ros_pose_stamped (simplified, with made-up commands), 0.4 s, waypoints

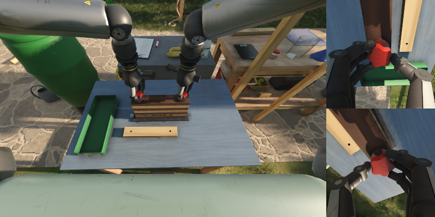R 518 -93 209, 1 0 -100, 90 -44 1, 37, tips 0 -24 144, 23 17 144, 0 30 147, -23 19 145. L 512 124 213, 0 0 -100, -99 11 0, 37, tips 0 24 144, 23 -18 145, 0 -30 147, -23 -16 144. Base. Head 0 56. Camera 129 0 656, 56 0 -83, 0 -100 0
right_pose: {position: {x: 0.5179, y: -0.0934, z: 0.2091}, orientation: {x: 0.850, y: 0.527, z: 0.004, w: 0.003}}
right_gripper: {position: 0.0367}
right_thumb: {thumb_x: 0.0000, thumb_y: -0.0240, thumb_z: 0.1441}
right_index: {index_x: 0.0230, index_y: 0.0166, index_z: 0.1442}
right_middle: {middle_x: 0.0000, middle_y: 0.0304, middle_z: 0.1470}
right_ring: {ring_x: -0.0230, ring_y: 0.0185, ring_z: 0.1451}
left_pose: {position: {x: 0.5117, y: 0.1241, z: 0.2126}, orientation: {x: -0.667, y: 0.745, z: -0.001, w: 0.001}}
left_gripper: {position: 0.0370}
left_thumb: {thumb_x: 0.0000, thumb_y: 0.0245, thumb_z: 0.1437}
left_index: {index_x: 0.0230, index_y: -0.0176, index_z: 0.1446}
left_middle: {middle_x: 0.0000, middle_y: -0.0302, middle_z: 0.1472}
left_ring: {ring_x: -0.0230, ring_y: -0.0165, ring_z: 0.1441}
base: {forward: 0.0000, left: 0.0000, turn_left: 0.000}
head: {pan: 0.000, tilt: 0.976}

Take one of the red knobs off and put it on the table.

right_pose: {position: {x: 0.5149, y: -0.0934, z: 0.2125}, orientation: {x: 0.852, y: 0.524, z: 0.001, w: 0.001}}
right_gripper: {position: 0.0225}
right_thumb: {thumb_x: 0.0000, thumb_y: 0.0023, thumb_z: 0.1334}
right_index: {index_x: 0.0230, index_y: 0.0091, index_z: 0.1414}
right_middle: {middle_x: 0.0000, middle_y: 0.0031, middle_z: 0.1387}
right_ring: {ring_x: -0.0230, ring_y: 0.0073, ring_z: 0.1407}
left_pose: {position: {x: 0.5117, y: 0.1241, z: 0.2126}, orientation: {x: -0.667, y: 0.745, z: -0.002, w: 0.001}}
left_gripper: {position: 0.0227}
left_thumb: {thumb_x: 0.0000, thumb_y: -0.0026, thumb_z: 0.1317}
left_index: {index_x: 0.0230, index_y: -0.0074, index_z: 0.1412}
left_middle: {middle_x: 0.0000, middle_y: -0.0031, middle_z: 0.1389}
left_ring: {ring_x: -0.0230, ring_y: -0.0068, ring_z: 0.1403}
base: {forward: -0.0003, left: -0.0001, turn_left: 0.000}
